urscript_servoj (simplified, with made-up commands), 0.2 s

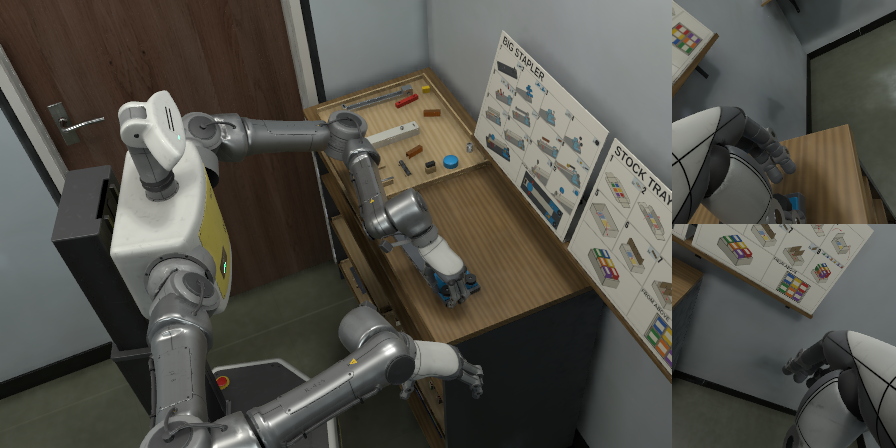R joints 48 104 -40 111 -91 58 -150, 532 -422 253, 0 0 -100, 100 -1 0, 104, tips 9 -10 133, 25 112 135, 7 113 135, -11 113 131. L joints 61 31 -69 109 44 -64 42, 604 -68 44, 0 0 -100, -66 75 0, 36, tips 14 -24 134, 26 -77 136, 7 -76 135, -11 -43 71. Torso joints 714. Base. Camera 442 -1109 1428, -3 69 -72, 99 -9 -13
right: servoj([0.8391, 1.8146, -0.6920, 1.9441, -1.5888, 1.0196, -2.6123])
right: rq_move(0)
right: set_thumb([0.009, -0.010, 0.133])
right: set_index([0.025, 0.112, 0.135])
right: set_middle([0.007, 0.113, 0.135])
right: set_ring([-0.011, 0.113, 0.131])
left: servoj([1.0717, 0.5408, -1.2004, 1.8940, 0.7723, -1.1166, 0.7246])
left: rq_move(167)
left: set_thumb([0.014, -0.024, 0.134])
left: set_index([0.026, -0.077, 0.136])
left: set_middle([0.007, -0.076, 0.135])
left: set_ring([-0.011, -0.043, 0.071])
set_torso([0.714])
set_base([0.000, 0.000, 0.0000])

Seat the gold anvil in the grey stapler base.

left: servoj([1.1029, 0.5564, -1.1781, 1.9239, 0.8161, -1.1450, 0.7233])
left: rq_move(168)
left: set_index([0.025, -0.076, 0.135])
left: set_middle([0.007, -0.077, 0.135])
left: set_ring([-0.011, -0.044, 0.071])
set_base([0.000, 0.000, 0.0006])
